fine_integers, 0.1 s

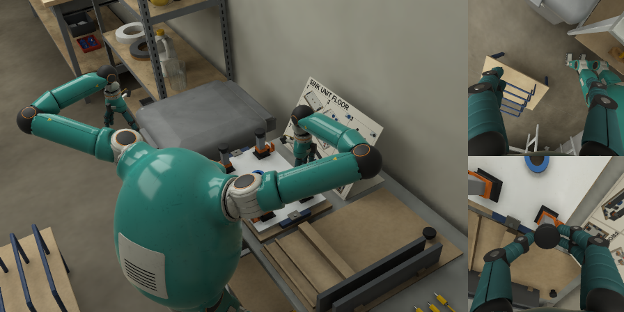R 367 -234 1014, 1 1 -100, 100 6 1, 33, tips 0 -25 145, 12 25 146, -12 25 147. L 221 454 1076, 0 0 -100, 0 -100 0, 126, tips 0 75 145, 12 -74 147, -12 -74 147. Base. Camera -770 -807 2158, 61 46 -64, 54 -84 -9
36709,-23354,101400,21542,22849,151,3342,0,-2526,14540,1152,2506,14635,-1152,2547,14672,22080,45401,107555,31410,-5,1,12610,0,7511,14546,1152,-7407,14654,-1151,-7407,14654,0,0,0

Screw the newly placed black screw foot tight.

36703,-23350,101400,26803,16543,95,1855,0,-1026,14040,1151,1406,14336,-1152,1247,14272,22080,45390,107525,31410,-1,-10,12610,0,7515,14544,1152,-7408,14653,-1152,-7408,14653,-10,-6,-1
